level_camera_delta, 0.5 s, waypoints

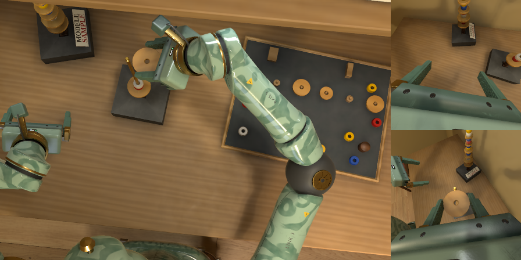R -98 828 306, -67 71 21, 29 0 96, 58. L -349 936 216, -17 73 66, 97 24 -1, 110. Base. Camera 1154, 0 98 19, 100 0 0

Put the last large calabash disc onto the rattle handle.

R457508514500500500492 L500500500
